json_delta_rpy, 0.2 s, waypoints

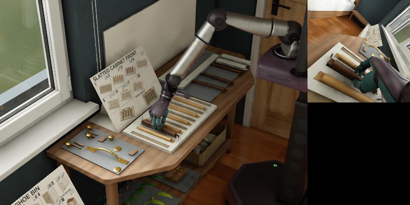R 470 484 40, 4 3 -100, 3 100 3, 16, tips 16 31 124, 24 62 126, 6 62 125, -10 43 56, -22 42 50. Base. Camera -543 1997 1382, 48 -69 -55, -83 -56 -1

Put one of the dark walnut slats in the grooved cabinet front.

{"arm": {"position": {"x": 0.8, "y": -0.4, "z": -1.0}, "rotation": {"roll": 0.2, "pitch": -0.4, "yaw": 0.5}, "grip": 0.01, "thumb": {"thumb_x": 1.2, "thumb_y": 9.0, "thumb_z": -2.3}, "index": {"index_x": -0.7, "index_y": -4.1, "index_z": -1.1}, "middle": {"middle_x": -0.4, "middle_y": -3.6, "middle_z": -0.9}, "ring": {"ring_x": -0.4, "ring_y": -0.5, "ring_z": -0.2}, "little": {"little_x": 0.7, "little_y": -0.8, "little_z": 0.7}}}
